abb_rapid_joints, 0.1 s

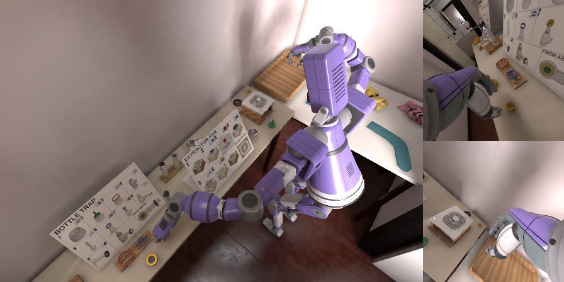R joints 119 77 -59 115 93 -87 22, 444 -300 1184, 0 0 -100, 96 30 0, 27, tips 15 26 124, 24 68 125, 6 67 125, -10 40 66. L joints 112 99 -99 64 60 -64 71, 262 797 952, -1 0 -100, 8 -100 0, 37, tips 15 -21 125, 24 -73 125, 6 -72 126, -10 -40 66. Torso joints 437. Base. Camera -111 815 2097, 43 -37 -82, -67 -74 -2
T_ROB_R: MoveAbsJ [119.3,77.4,-58.5,115.5,92.5,-87.1,22.2], vmax, fine, tool0;
T_ROB_R: g_MoveTo 27.0;
T_ROB_R: Set_thumb [14.7,25.6,124.0];
T_ROB_R: Set_index [24.2,67.8,125.4];
T_ROB_R: Set_middle [5.6,67.4,124.7];
T_ROB_R: Set_ring [-9.7,40.0,66.1];
T_ROB_L: MoveAbsJ [111.9,99.0,-98.8,64.4,60.3,-63.8,71.0], vmax, fine, tool0;
T_ROB_L: g_MoveTo 36.9;
T_ROB_L: Set_thumb [15.2,-20.7,124.5];
T_ROB_L: Set_index [23.7,-72.7,125.2];
T_ROB_L: Set_middle [6.2,-72.5,125.6];
T_ROB_L: Set_ring [-10.1,-40.4,65.9];
Set_torso [437.1];
Set_base [0.0,0.0,0.0];

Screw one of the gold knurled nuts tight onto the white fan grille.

T_ROB_R: Set_thumb [14.8,25.4,123.9];
T_ROB_R: Set_ring [-9.8,39.8,65.8];
T_ROB_L: MoveAbsJ [110.1,97.8,-101.4,62.9,61.3,-60.6,73.5], vmax, fine, tool0;
T_ROB_L: g_MoveTo 37.3;
T_ROB_L: Set_thumb [15.4,-20.3,124.7];
T_ROB_L: Set_index [23.6,-72.6,125.5];
T_ROB_L: Set_middle [6.2,-72.6,125.6];
T_ROB_L: Set_ring [-10.1,-40.4,65.7];
Set_base [-0.1,0.1,0.0];
